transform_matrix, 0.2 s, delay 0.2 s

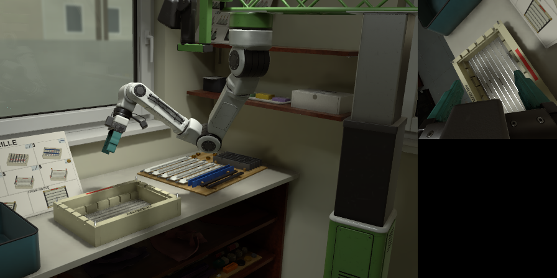R 768 215 252, 1 52 -85, 79 -53 -31, 94. Base. Camera -322 1280 678, 51 -82 -25, -84 -54 3
matrix: 0.612 0.790 0.009 0.768 0.673 -0.527 0.519 0.215 0.415 -0.312 -0.855 0.252; gripper: 0.094
base: 0.000 0.000 0.000

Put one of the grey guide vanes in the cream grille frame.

matrix: 0.574 0.819 0.017 0.779 0.773 -0.548 0.319 0.169 0.270 -0.170 -0.948 0.217
base: 0.000 0.000 0.001
